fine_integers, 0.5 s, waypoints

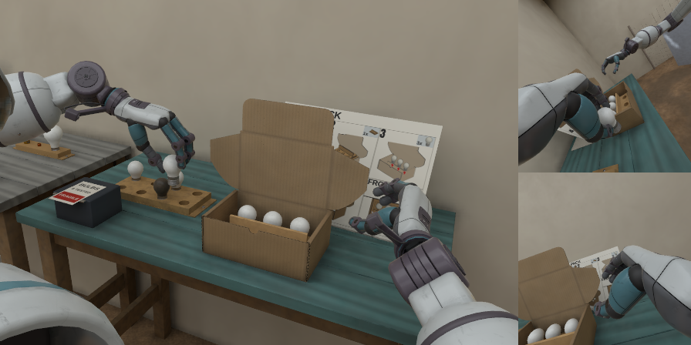R 816 -257 172, 52 75 -42, 83 -32 46, 60, tips 21 18 153, 30 98 155, 6 98 154. L 760 185 189, 19 -37 -91, -18 90 -40, 35, tips 21 -29 153, 34 -85 155, 9 -84 154. Base. Camera 23 -446 561, 81 45 -38, 49 -87 3
81584,-25736,17223,-18050,-16781,-15466,5973,2141,1774,15306,2982,9790,15464,584,9782,15421,76007,18535,18939,-3287,29092,-5956,3507,2110,-2910,15325,3379,-8510,15474,922,-8403,15393,0,0,0

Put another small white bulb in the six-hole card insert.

81575,-25748,17237,-18044,-16781,-15469,5966,2151,1739,15306,2978,9800,15462,582,9760,15413,78647,-1540,17660,-1432,29384,-6198,2019,2219,-4171,15047,3273,-7762,15301,910,-8017,15284,-4,2,0
